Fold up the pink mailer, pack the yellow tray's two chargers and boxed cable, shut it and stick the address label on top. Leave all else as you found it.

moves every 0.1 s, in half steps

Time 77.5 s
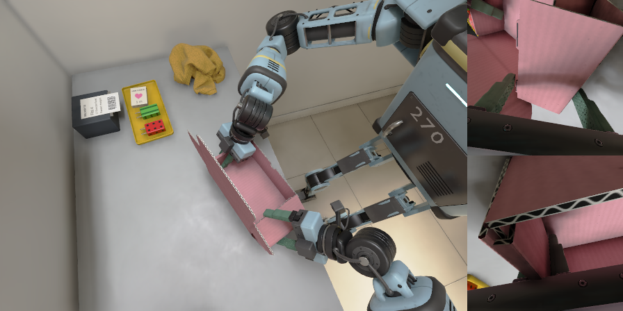C565 R497657316462589474556500417013e544608402 L531643266433569527543566438081e607603186

L482488521494496500488e467496521
L480486525492496500500e459490527
L479486530489496500490
L480496531486496497500
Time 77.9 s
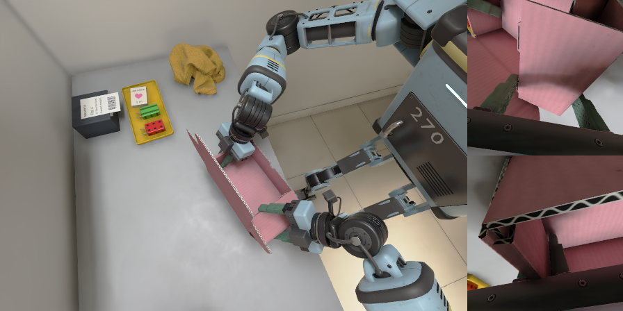C565 R497657316462589474556500417013e544608402 L528642269433572518546559433077e599601191

L480504531483498494490
L484516524479500487500
L489528520473500482500
L493538513470500479490e453486555
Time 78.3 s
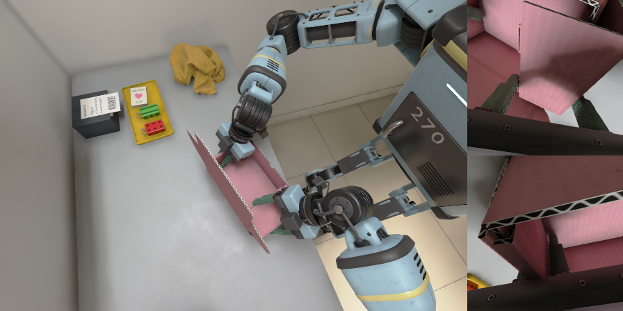C565 R497657316462589474556500417014e544608402 L526644272442582500553538424075e588598202

L496540510469500477490
L501536501469500477490
L504534493469500477490
L513544487468498476490
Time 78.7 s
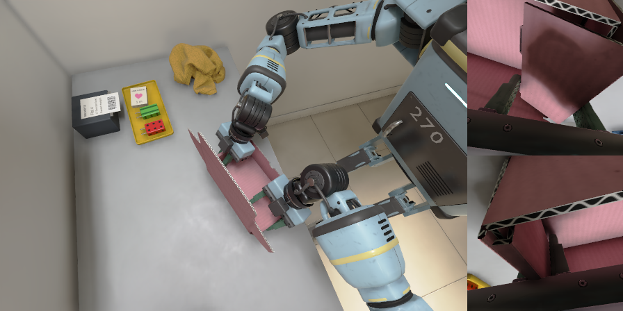C565 R497657316462589474556500417014e544608402 L525649274455587481555511418070e580595214

L517554483469498474490
L518550482477496480490
L514528477489496489460
L509514477493498493490
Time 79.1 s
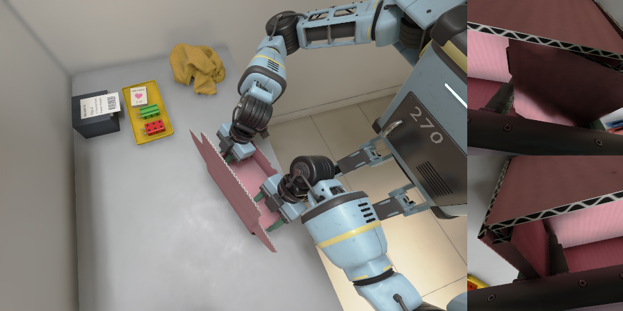C565 R497657316462589474556500417013e544608402 L527655273463588470556495417070e578596219

L510512476494498494490e501496490
L510512476496498496490e503496486
L510512476499498499500e507500482
L507512479503500500500
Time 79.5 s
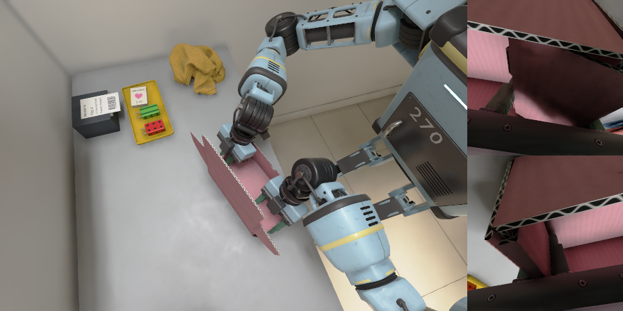C565 R498657315462589474555500417014e544609401 L528655272463588470557495418069e578596218

L506512480504500501500
hold
hold
hold
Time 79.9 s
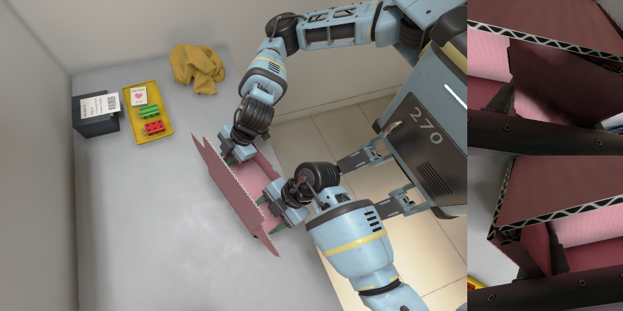C565 R498657314462589474556500417015e544609401 L528655271461588473556500417068e579596216

hold
L500506492499500499510
L494504500499500499528
L493502501499500499500
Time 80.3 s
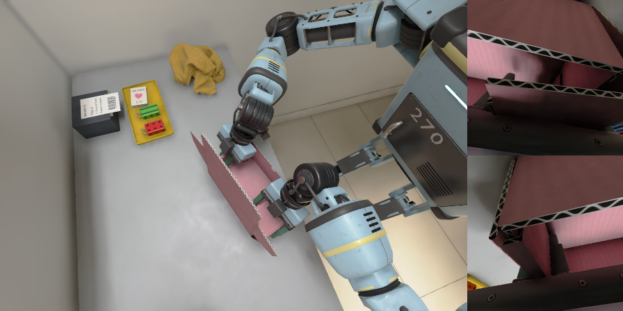C565 R497657315462589474555500417014e544609401 L528655271462588473557499418093e579596216

L494500506
hold
L499500501501500501500
R497516506500500503500 L497492500508500506500
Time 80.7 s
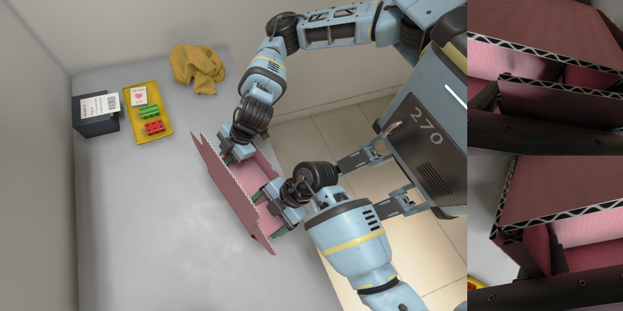C565 R497657315462589474556499417014e544609402 L527655272461588473557500418096e579596217

L497482500518500513500
L497474500525500517500
L500468500531500520497e530500445
L500462500535500524500e540502438
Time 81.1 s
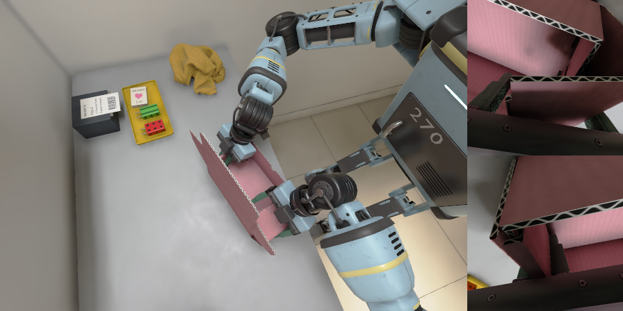C565 R497657315462589474555500417014e544609402 L527649272449586491555524420093e584597207

L500458497538500527489e550508434
L503462494539500526500e557516435
L503472492534500523480e554518446
L497490497
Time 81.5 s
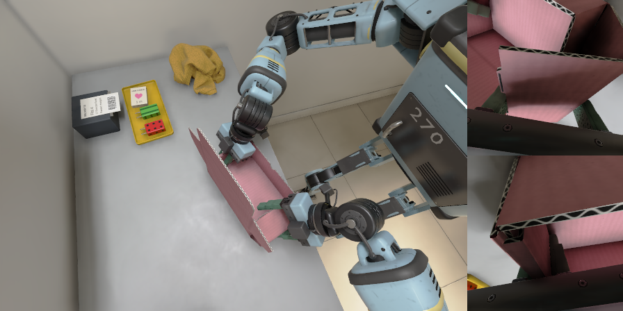C565 R497657316462589474556499417014e544609402 L528642269435576510549552430073e595599194

L490500513503502503490
L487506518490502493490
L486508520483500489490
L489508520486500489490
